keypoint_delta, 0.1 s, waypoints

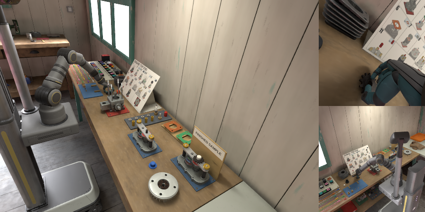R -362 720 1374, 0 100 0, 99 0 15, 9, tips 15 23 91, 15 53 92, 5 37 58. Base. Camera 726, 4 51 86, 100 -8 0

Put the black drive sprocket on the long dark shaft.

R504472503512500500494500498t500505498i501495498m500500497 B500500500
